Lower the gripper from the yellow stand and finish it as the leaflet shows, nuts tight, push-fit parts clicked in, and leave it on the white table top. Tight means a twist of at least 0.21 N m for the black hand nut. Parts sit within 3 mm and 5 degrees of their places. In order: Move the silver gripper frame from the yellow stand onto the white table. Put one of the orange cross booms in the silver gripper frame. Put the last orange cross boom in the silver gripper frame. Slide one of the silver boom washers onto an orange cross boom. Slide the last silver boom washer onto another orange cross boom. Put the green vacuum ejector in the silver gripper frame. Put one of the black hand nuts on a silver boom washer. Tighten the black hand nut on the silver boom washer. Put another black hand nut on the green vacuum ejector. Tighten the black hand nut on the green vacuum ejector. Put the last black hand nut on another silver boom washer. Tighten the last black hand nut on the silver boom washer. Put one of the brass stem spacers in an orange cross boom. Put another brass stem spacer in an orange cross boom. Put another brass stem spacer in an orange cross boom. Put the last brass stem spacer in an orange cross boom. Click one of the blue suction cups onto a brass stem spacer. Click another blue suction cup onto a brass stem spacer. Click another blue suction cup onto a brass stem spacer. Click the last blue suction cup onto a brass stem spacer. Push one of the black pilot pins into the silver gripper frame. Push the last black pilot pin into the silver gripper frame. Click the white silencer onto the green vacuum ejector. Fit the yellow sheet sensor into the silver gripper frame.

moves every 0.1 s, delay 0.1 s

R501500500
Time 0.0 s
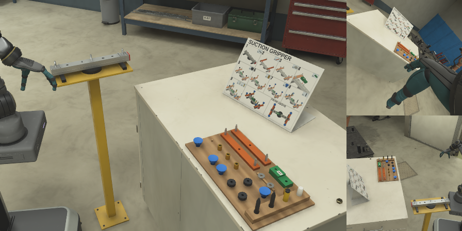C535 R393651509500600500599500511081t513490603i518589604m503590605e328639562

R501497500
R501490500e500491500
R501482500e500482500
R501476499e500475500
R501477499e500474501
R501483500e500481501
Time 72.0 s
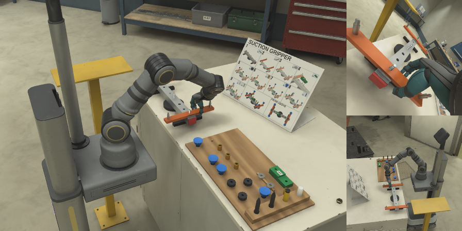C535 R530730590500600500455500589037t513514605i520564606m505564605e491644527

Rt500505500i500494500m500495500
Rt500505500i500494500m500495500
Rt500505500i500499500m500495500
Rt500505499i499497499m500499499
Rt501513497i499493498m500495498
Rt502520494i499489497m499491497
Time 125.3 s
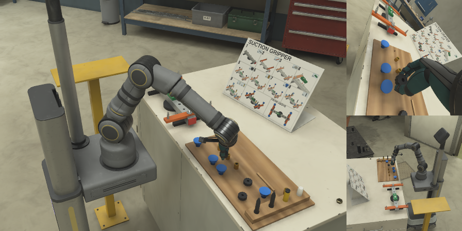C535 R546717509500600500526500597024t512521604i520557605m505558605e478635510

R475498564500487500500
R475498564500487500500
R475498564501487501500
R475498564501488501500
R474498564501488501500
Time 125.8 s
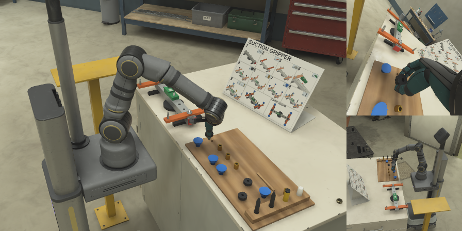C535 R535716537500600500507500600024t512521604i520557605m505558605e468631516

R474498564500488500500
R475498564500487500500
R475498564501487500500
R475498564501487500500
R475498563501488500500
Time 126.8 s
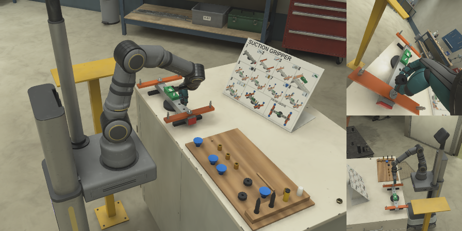C535 R512715593500600499470501595024t512521604i520557605m505558605e468632526

R475498564501487500500
R475498564501488500500
R475498563501488500500
R475498563501488500500
R475497563501488500500
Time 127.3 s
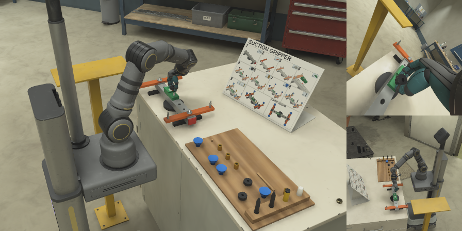C535 R501714621500600499452501588024t512521604i520557605m505558605e477638538

R476497564501488500500
R476498564501488500500
R476498563501488500500
R478499557501489500500
R481500550500490500500
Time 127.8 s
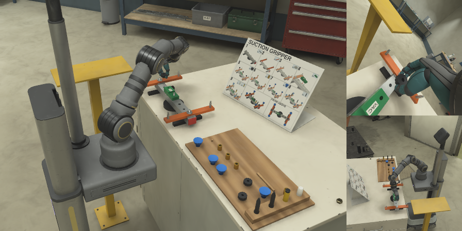C535 R490713648500600500437500578024t512521604i520557605m505558605e481653558

R487506535500493500500
R493512521501496500500
R497510509501498500500
hold
R500501500
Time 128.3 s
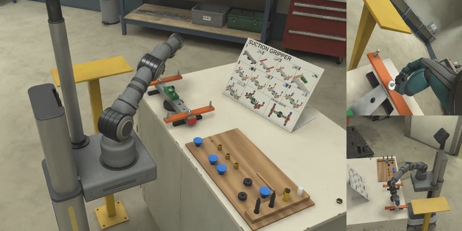C535 R486716658500600500432500573024t512521604i520557605m505558605e480664567

hold
hold
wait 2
R501499498
hold
hold
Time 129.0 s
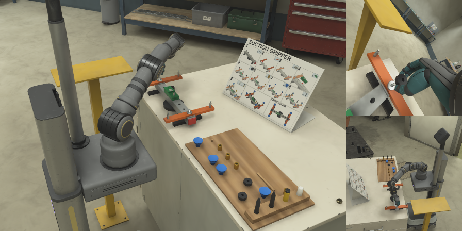C535 R486716658500600500432500573024t512521604i520557605m505558605e481664567

hold
R501499499
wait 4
R501504499
R501508499
R501510499
R501510499
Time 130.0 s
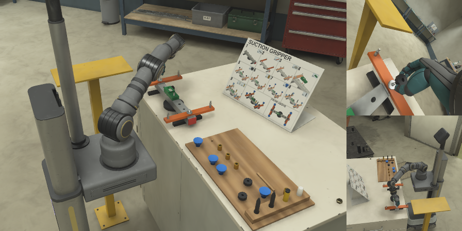C535 R486718658500600500432500573024t512521604i520557605m505558605e481664567

R501508499
R501507499
R501506499
R500506499
R501505499
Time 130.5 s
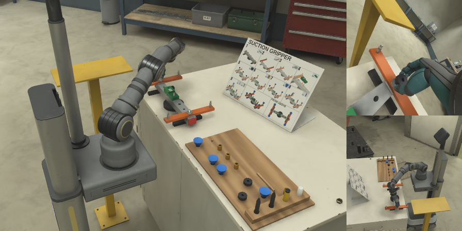C535 R486722658500600500432500573024t512521604i520557605m505558605e481665567

hold
hold
Rt503516496
hold
R500499499500504500500
R500499499500522500500
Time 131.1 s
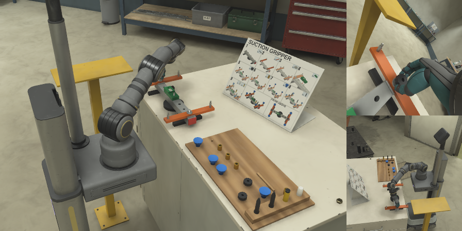C535 R486723658500600500432500573024t513521604i520557605m505558605e482665567

R500499499500542499500
R500500499500557499500
R500500498500563499500
R500501498500565500500
R501501498501565500500e427488509
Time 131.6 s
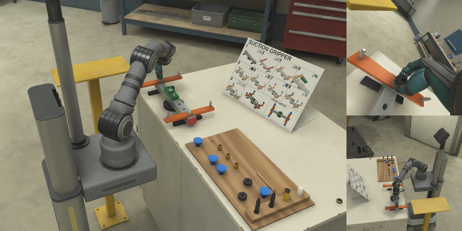C535 R486723658500600499493501600024t512521604i520557605m505558604e467649562

R501500498501565500500
R501499499500565499500
R500499500500565499500
R500498500500565498500t501512497i499492498m499494499
R500498500500564497500t500504499i500497499m500498499
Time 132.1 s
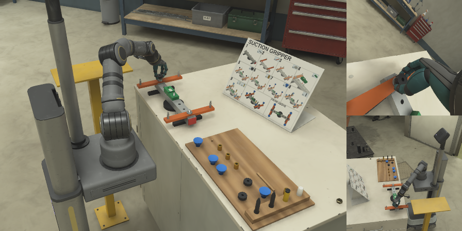C535 R486723658498600499578502563024t514521605i520557605m505558604e440657570

R500498500500559497500t499500500i500501500m500501500
R500499500500528498500t500500499i500502500m500502500
R500500499500490499500t501500500i500503500m500503500
R500500498500458500500t501499500i500503500m500503500
R499500498500443500500t501498500i500504500m500504500
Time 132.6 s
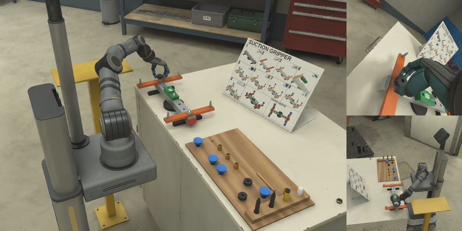C535 R486723658500600500597500524029t513518604i521560605m505560605e438663574

R499501498500437500500m500501500
R500501498500436500500t500498500i500502500
R500500499500435500500m500501500
R500497500501435500500
R500495501502435500500
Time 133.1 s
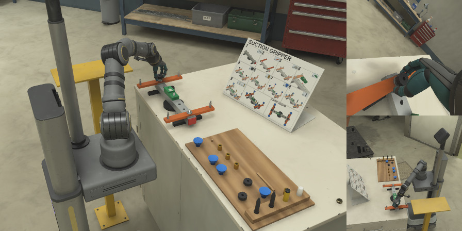C535 R486725657500600498540502592035t513515605i521563605m505562605e457648564

R502493501502435501500e566516494
R502494501502435502500e556531504
R502495500502435502500t500501500e545545515
R503497499502443502500t500506500i499495500m500496501e531551521
R504498498501456502500
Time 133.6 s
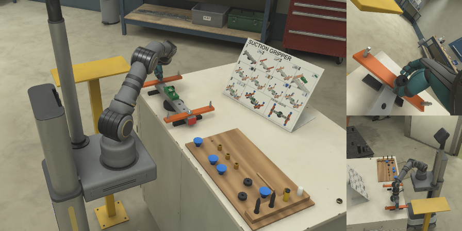C535 R486723658501600499448502585035t513516605i520563605m505563605e479661566

R503499498500472502500t500505500i500495500m500496500
R501500498500486501500t499499500i500495500m500494500
Ri501500500
Rt500505499i500498499m500499499
Rt501512498i499496499m500496498
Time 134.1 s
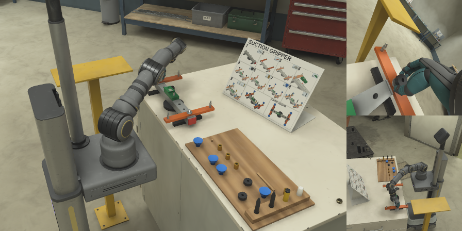C535 R486723658500600500423500564028t513518605i521558606m505558606e481670570

Rt501518496i499492498m500493497
R501499500500511500500t500511497i499494499m500494498
R500499500500529500500
R500499499500546500500
R500499498500557500500
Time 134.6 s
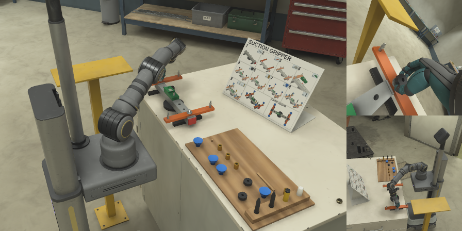C535 R486723658500600499437501577025t513520604i520557605m505558605e480661566

R500500498500563500500t501513497
R501500498500567500500t502514497i499495499m500494498
R501500498500568500500t503515496i499494498m500493497
R501500499500568499500t503515496i499493498m500491497
R501499499500569499500
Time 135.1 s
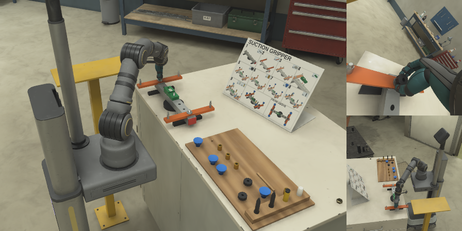C535 R486724658499600498527502596024t512522604i521558605m505559605e457648564

R501498500501569498500i498491498e430534526
R501497500500568497500t500510498i499494499m499494499
R501497501500565497500t499503500i500498500m500499500
R500498500500560497500t499501500i500501500m500502500
R500499499500529498500t500501500i500502500m500503500
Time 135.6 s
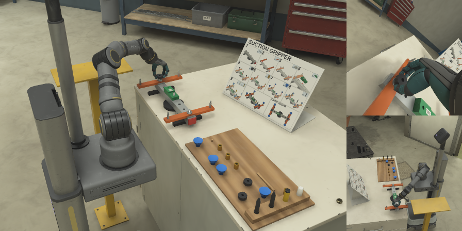C535 R486723658498600500595501530026t513519605i521557605m505558605e438666575

R499500499499491499500t501500499i500503500m500503500
R500500499499458500500t501499499i500504500m500503500
R500500498500443500500
R500501497500437500500
R499501498500436500500
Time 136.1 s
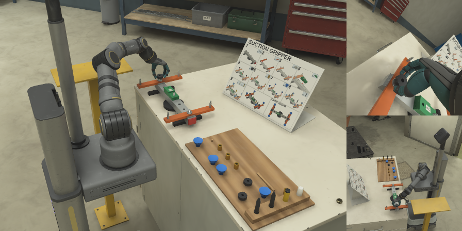C535 R487723658499600499583501555032t513517604i521562605m505562605e441655569

R499500499501436500500t500499500i500501500
R500498500501436500500m500501500
R501495500502435500500t499498500i499501500
R501494501502435501500
R502493501502435502500
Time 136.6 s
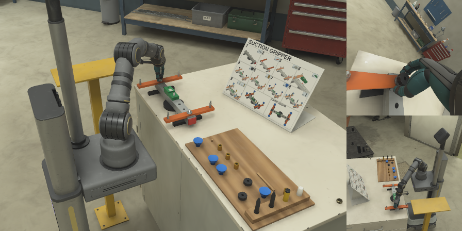C535 R486724657501600498504502600034t513516604i520563605m505563605e469650562

R502495501502435502500e544545515
R503496500502443502500t500504500i500495500m500495500
R502498499502456502500
R502499498501472501500i500495500
Rt500498500i500495500m500495500
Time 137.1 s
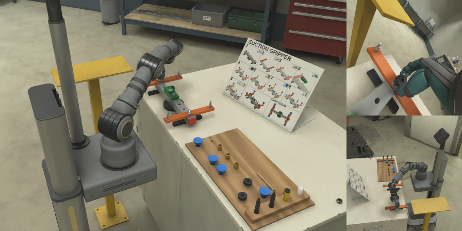C535 R486723658501600500429500571029t513518604i520559605m505559605e481668569

R501499498i501500500
Rt500504500i500498500m500499500
Rt501511498i499496498m500496498
Rt501517497i499492498m500493497
R501500499500503501500t501514497
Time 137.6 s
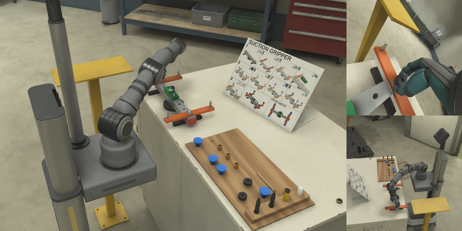C535 R486723658500600500424500565025t513520604i520558605m505558605e481669570

R500499500500520501500t501514497i499491498m500492497
R500499499500540500500
R500499499500557500500
R500500498500564499500i498493498
R500501498500567500500
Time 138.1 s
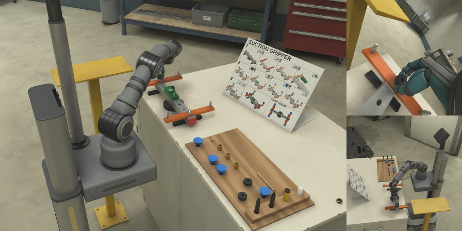C535 R486723658500600499462501593024t512520604i520556605m506557605e475653562

R501501498500568500500
R501501498500568500500
R501500499500568499500
R501499499500568498500
R501498500500568497500t502511497m499493498
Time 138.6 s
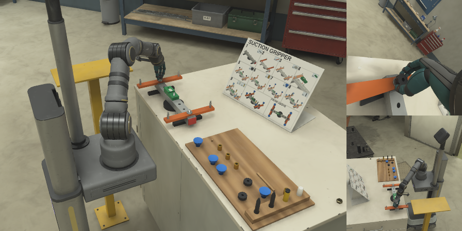C535 R486723658498600499558503581024t513521604i520558605m506558605e446652567

R501498500500566497500t500505499i500497499m500497499
R501498500500564497500t499500500i500501500m500501500
R500499500500540498500t499500500i500502500m500502500
R499500499500501499500t500500499i500503500m500503500e493504501
R499500498500466500500t501500499i500503500m500503500e489471483
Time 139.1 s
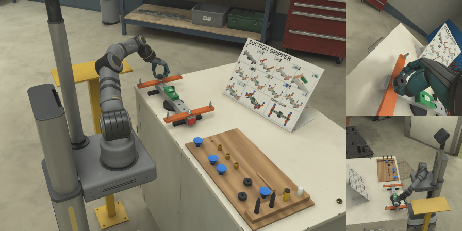C535 R487723658500600500599500512029t511518604i520559605m505559605e439668576

R500500498500446500500t501499500i500503500m500503500
R500501498500438500500
R500501498500436500500
R500500499501435500500t500499500i500501500m500501500
R500498499501435500500
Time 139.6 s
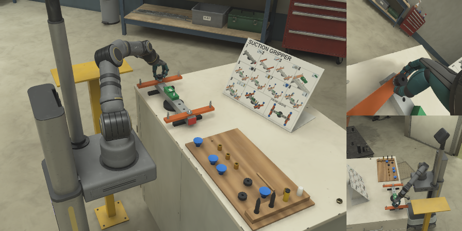C535 R486724658499600498561502579033t512517604i520562605m505562605e449650566

R500495500502435500500
R501494501502435501500
R502493501502435502500
R502495501502434502500
R503496500502439502500t500504500i500496500m500496500
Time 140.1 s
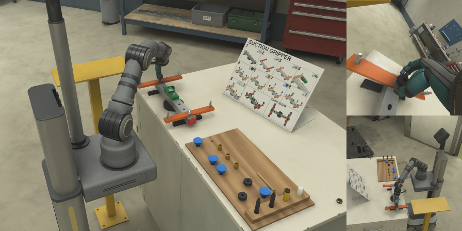C535 R486724658501600498469502595034t512516604i520563605m506563605e477655563

R503498499501452502500
R503499498501468502500t500499500i500496500m500496500
R502500498500483501500i500496500m500496500
Ri500496500m500496500
Rt500501500i500501500m500501500
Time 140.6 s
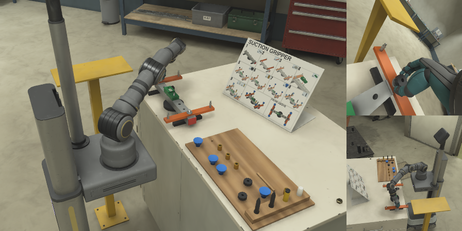C535 R486723658500600500423500564029t512516604i520558605m505558605e482671570

Rt501508499i499498499m500498499
Rt501514498i499495499m500495498
R501499498t501516497i499493499m500493498
Rt501513497i499492498
R500499499500514500500t501509498i499493498
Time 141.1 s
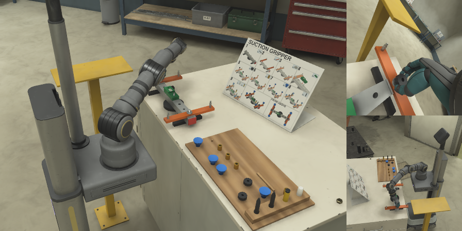C535 R486723658500600500423500564025t513521604i520558605m506558605e482671570

R500499499500531500500
R500499498500547500500i499494499
R500500498500557500500t501511498
R500500498500564500500t502513497i499493499m499493498
R500501498500567500500t502515496i499492498
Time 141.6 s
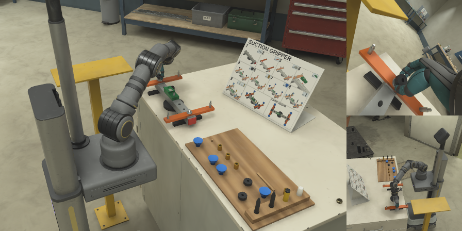C535 R486723658500600499468501595025t512520604i520557605m506558605e474652562

R501501498500568500500m500492497e425483507
R501500498501569500500t503514497
R501499499501569499500
R500498500501569498500
R500498500500568497500t501509498i499494499m499494499
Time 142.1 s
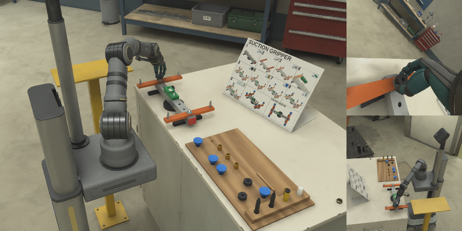C535 R486724658497600499564502577024t513521604i520558605m506558604e444653568

R500498500500566497500t500503500i500499500m500499500
R500498500500559497500t499500500i500501500m500501500
R500499500500526498500t500500499i500502500m500502500
R499500499499487499500t501500499i500503500m500503500
R499500499499456500500t501500500i500504500m500504500
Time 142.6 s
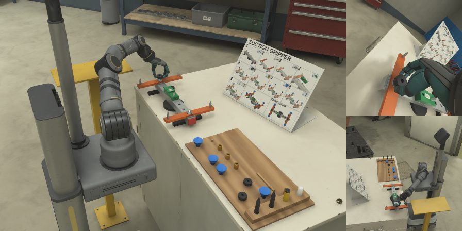C535 R487723658500600500599500513029t511517604i520559605m506559605e438667576

R499500498500442500500t501499500
R500501498500437500500t500499500
R499501498500435500500i500501500
R500499499501435500500i500501500m500501500
R500497500501435500500t501499500
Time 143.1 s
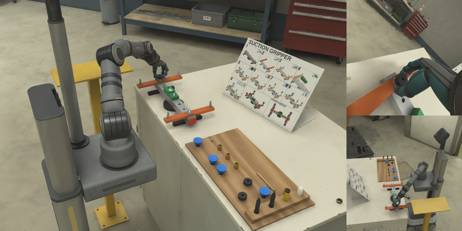C535 R486724658499600498555502584033t512517604i520562605m506562605e452649565

R501494501502435501500
R501494501502435501500
R502494501502435502500
R502495501502435502500i500499500m500499500
R503496499502444502500t500504500i500495500m500496500
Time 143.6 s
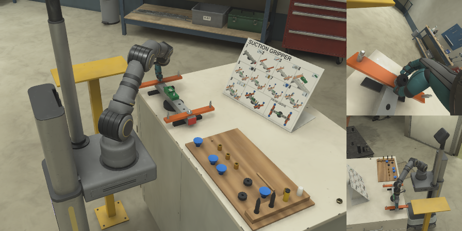C535 R486724658502600498463502593034t513516604i520563605m506563605e478657564

R504498498501458502500
R503499498500474502500i500495500m500496500
Rt500498500i500495500m500496500
Rt500499500i499499500m499500500
R501500498t500506499i499497499m500498499
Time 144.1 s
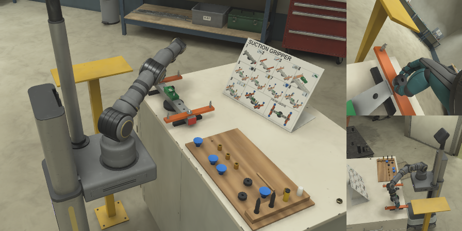C535 R486723658500600500423500564028t513517604i521558606m506558605e482671570

Rt501513498i499494498m500495498
Rt501516497i499492498m500493498
R501499499500513500500i499492498
R500499499500531500500i499490498m500492498e492459481
R500499499500547500500
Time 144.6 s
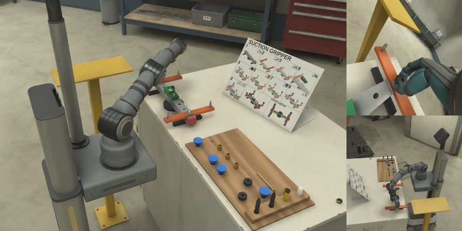C535 R486723658500600499428500570025t513520604i520557605m505558605e482665567

R500500499500558499500t501515496i498492498
R501501498500564499500
R501501498500567499500
R501501498501568500500
R501501498501568500500
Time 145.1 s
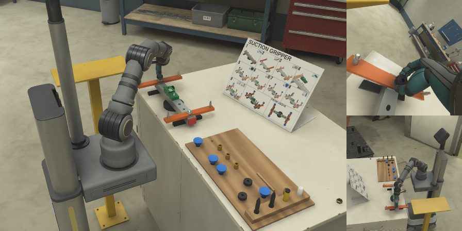C535 R486723658500600498509502600024t512521604i520557605m506558605e462648563

R501500499501568499500
R501499499500569498500
R501498500500568498500t502509498i499493498m499494498
R501498500500566497500t500502500i500498500m500499500
R500499500499558498500t499500500i500501500m500501500
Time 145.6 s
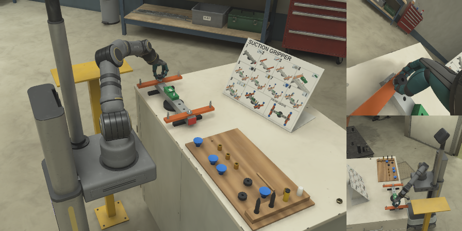C535 R486723658498600500589502545025t513520604i520557605m505557605e439661573

R499499500499525498500t499500499i500503500m500503500
R499501499499486499500t500500499i500503500m500503500
R500500498500455500500t501499500i500504500m500503500e492461477
R500500497500441500500t501498500m500503500
R500501497500436500500
